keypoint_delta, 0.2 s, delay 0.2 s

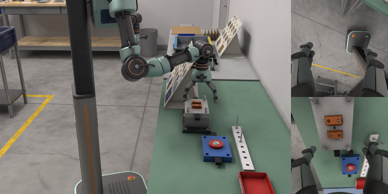R 241 637 1411, 0 100 0, 100 0 -10, 120, tips 0 -69 145, 12 68 146, -12 68 146. L -72 628 2079, 0 100 0, 24 0 -97, 126, tips 0 75 145, 12 -74 147, -12 -74 147. Base. Camera 783, -1 40 91, 100 2 0

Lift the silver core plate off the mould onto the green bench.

R492500545494500500503501499t500499500i500501500m500500500 L500500501 B500500500
